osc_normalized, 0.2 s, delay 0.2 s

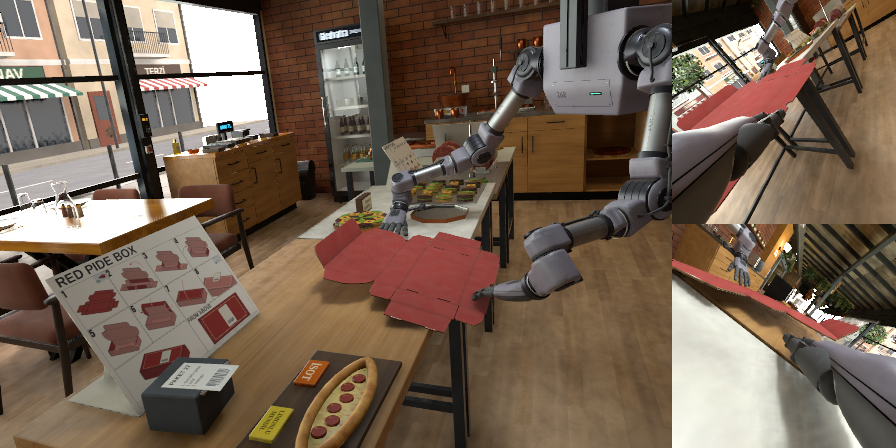R 471 -420 766, 19 24 -95, 60 74 31, 29, tips 55 104 74, 30 143 97, 5 153 102, -20 145 97, -44 122 85. L 455 201 753, 3 -19 -98, -12 97 -19, 29, tips 56 -104 74, 30 -143 96, 5 -152 104, -20 -145 97, -44 -122 85. Base. Camera 1126 1108 1339, -26 -93 -27, -95 30 -11

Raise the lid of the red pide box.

[0.099, 0.126, -0.004, 0.000, 0.000, 0.000, 0.40, 0.000, 0.000, 0.000, 0.000, 0.000, 0.000, 0.000, 0.000, 0.000, 0.000, 0.000, 0.000, 0.000, 0.000, 0.000, 0.000, 0.000, 0.000, 0.000, 0.000, 0.000, 0.36, 0.000, 0.000, 0.000, 0.000, 0.000, 0.000, 0.000, -0.007, -0.019, 0.000, 0.000, 0.000, 0.000, 0.000, 0.000, 0.000, 0.000, 0.000]
